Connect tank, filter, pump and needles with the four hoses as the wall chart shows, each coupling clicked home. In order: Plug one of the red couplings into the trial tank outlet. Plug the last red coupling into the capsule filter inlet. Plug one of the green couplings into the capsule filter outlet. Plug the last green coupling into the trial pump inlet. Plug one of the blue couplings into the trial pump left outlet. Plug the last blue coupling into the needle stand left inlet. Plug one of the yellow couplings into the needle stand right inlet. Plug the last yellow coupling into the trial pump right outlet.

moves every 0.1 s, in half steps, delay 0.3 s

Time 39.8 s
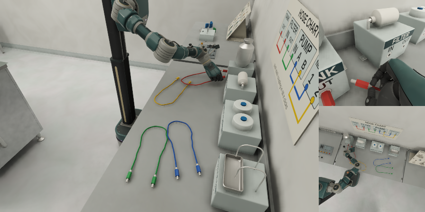C539 R596662514550586514526500403000t517537606i519554608m506545563r490543556l478541551e506596479

R474454504503532484500t502513493i503487491
R476462502501532484500t502515492i503485490
R480470499499532484500t503517491i504484489
R480476497499532482500t502516491i503485489
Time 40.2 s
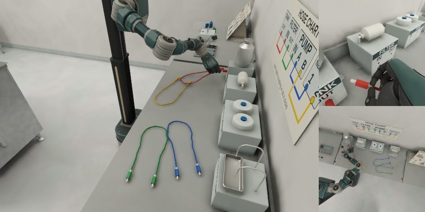C539 R590648515557582508513500401000t517537606i519553608m506545563r490543556l478541551e505593477

R480482493499534482500t501511494i502489493m500501499l500501499e497536520
R477488488497534482500t501508496i502491495e489550521
R473500480497530484500t501509495i501490494e481552515
R472514468497526486500t501509496i501491495e472550506
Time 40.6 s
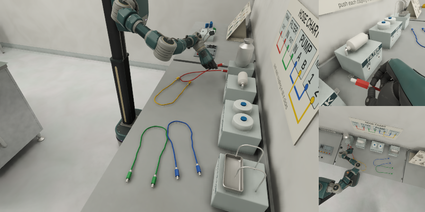C539 R587641513567574493490500400000t517537606i519553608m506545563r490543556l478541551e506597480

R473540452497518492500i500491494m500499501l501500501e452558497
R478564441e435566494
R486576447t502510495e436564498
R495576456t503512494i496491494e446556508
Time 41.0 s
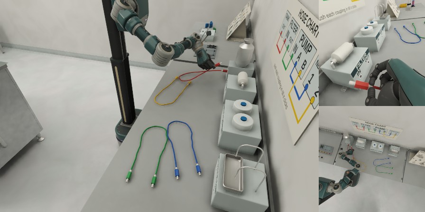C539 R582642507571567478471500404000t517537606i525552608m506546562r489543556l478542550e500608482

R502566470t503513493i497489493e461546517
R504554478t503515491i498486490e471536518
R503540488t505517490i503483488e483526515
R501528492t505516491i504484489e489518513
